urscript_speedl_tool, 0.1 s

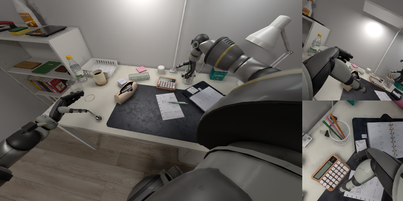R 205 383 578, -62 74 26, 75 66 -8, 78, tips 13 -6 104, 18 84 106, 3 85 105, -10 85 102, -24 85 87. L -295 333 277, 85 23 47, 40 29 -87, 80, tips 13 7 104, 18 -85 105, 3 -86 105, -11 -86 102, -24 -86 87. Head -34 50. Camera 548, 0 76 65, 100 0 0

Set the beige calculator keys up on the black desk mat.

speedl(in_tool([0.028, 0.018, 0.039, 0.00, 0.00, 0.00]), a=5) # right
rq_move(35) # right
set_thumb([0.000, 0.000, 0.000]) # right
set_index([-0.001, -0.010, 0.001]) # right
set_middle([0.000, 0.000, 0.000]) # right
set_ring([0.000, -0.010, 0.001]) # right
set_little([0.000, 0.000, 0.000]) # right
speedl(in_tool([-0.003, -0.060, 0.172, -0.08, 0.01, -0.69]), a=5) # left
rq_move(25) # left
set_thumb([0.001, -0.032, 0.010]) # left
set_index([-0.001, 0.023, 0.005]) # left
set_middle([0.000, 0.000, 0.000]) # left
set_ring([0.000, 0.000, 0.000]) # left
set_little([0.000, 0.017, 0.007]) # left
set_head([0.00, 0.00])
